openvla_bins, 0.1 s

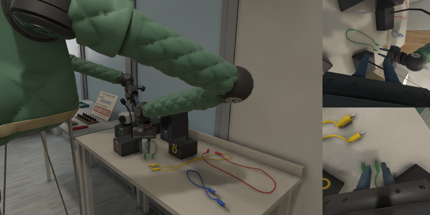R -82 217 1171, 0 97 24, -100 2 -9, 26. L -131 2 1353, 39 81 -43, 15 -52 -84, 36. Base. Camera 539, 0 -97 -24

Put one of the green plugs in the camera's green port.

128 135 130 128 128 128 61 128 128 128 128 128 128 84 128 128 128
